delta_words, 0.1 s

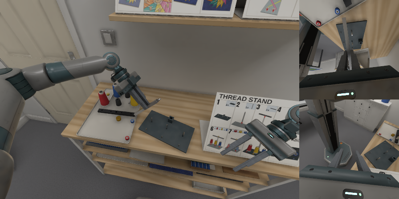R 296 485 166, -72 64 -28, -36 0 93, 49. L -17 463 417, 59 74 -33, 47 2 88, 13. Base. Head 6 45. Camera 631, 0 71 70, 100 0 0

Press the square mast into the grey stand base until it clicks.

R right 0 L right 55 up 27 away 9 tipnear 6 tipright 12 close 13 B500500500
